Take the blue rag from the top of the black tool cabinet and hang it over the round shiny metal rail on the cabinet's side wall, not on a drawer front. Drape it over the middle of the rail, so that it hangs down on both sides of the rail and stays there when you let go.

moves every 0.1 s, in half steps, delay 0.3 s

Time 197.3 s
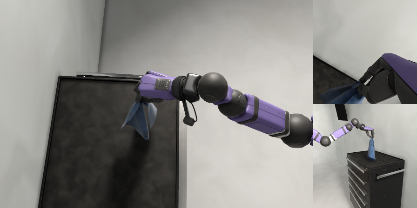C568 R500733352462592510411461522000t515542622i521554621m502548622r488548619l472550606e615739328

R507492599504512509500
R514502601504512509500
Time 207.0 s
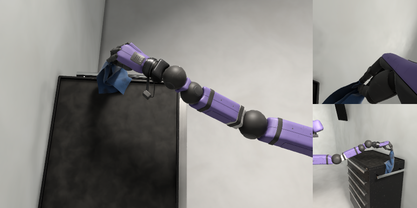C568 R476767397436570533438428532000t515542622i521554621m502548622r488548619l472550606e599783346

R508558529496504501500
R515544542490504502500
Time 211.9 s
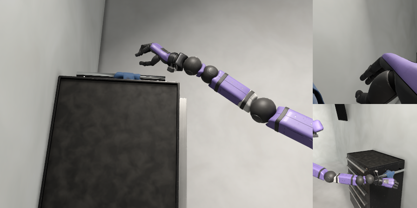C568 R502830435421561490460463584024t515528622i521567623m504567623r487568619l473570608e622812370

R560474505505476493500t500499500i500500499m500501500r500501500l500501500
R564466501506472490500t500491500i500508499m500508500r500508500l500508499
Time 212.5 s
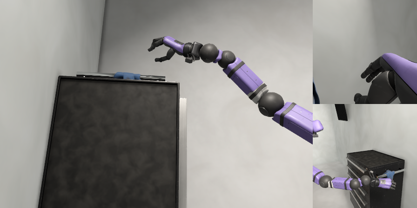C568 R518824437429567477442463572041t515520622i521576623m504576623r487576619l472578607e633813381

R530480496503482493500
R513490495
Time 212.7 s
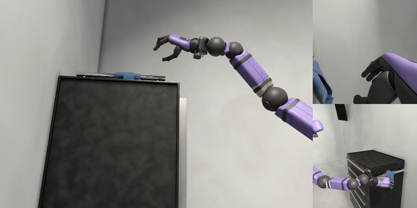C568 R525820436435570471433464565047t514517622i521579623m504579623r487580619l472581607e636809385

hold
R500500498
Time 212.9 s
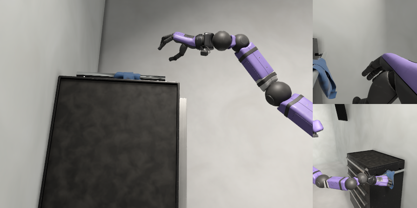C568 R529818435439572467427465559054t514513622i521582623m504582623r487583619l472584606e637805388

hold
hold
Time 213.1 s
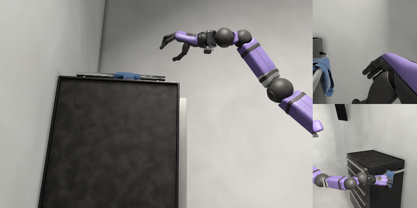C568 R530817435441573466425466557058t514511622i521584623m504585623r487585619l472587605e638805388

hold
hold
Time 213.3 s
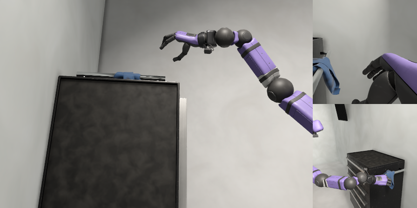C568 R530817435441573466425466557059t514511622i521585623m504585623r487585619l472587605e638804388

hold
hold
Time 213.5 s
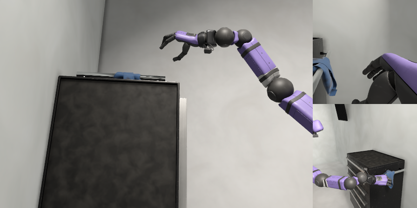C568 R530817435441573466425466557059t514511622i521585623m504585623r487585619l472587605e638804388

hold
hold
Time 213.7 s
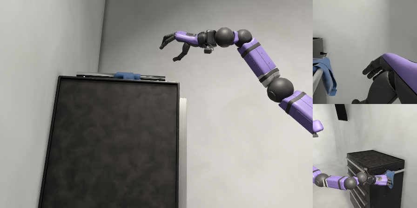C568 R530817435441573466425466557059t514511622i521585623m504585623r487585619l472587605e638804388

hold
hold
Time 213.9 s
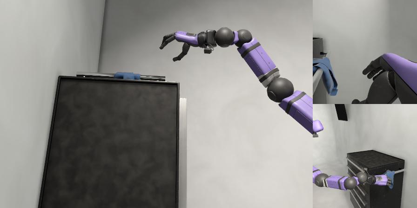C568 R530817435441573466425466557059t514511622i521585623m504585623r487585619l472587605e638804388

hold
hold
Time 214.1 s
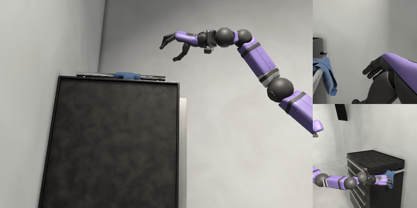C568 R530817435441573466425466557059t514511622i521585623m504585623r487585619l472587605e638804388

hold
hold
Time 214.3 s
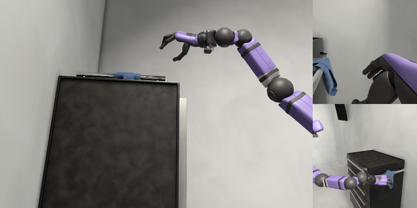C568 R530817435441573466425466557059t514511622i521585623m504585623r487585619l472587605e638804388

hold
hold
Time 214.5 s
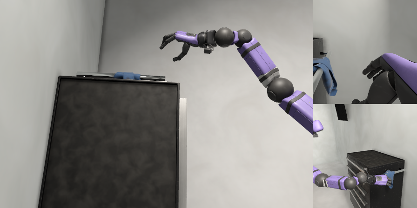C568 R530817435441573466425466557059t514511622i521585623m504585623r487585619l472587605e638804388

done
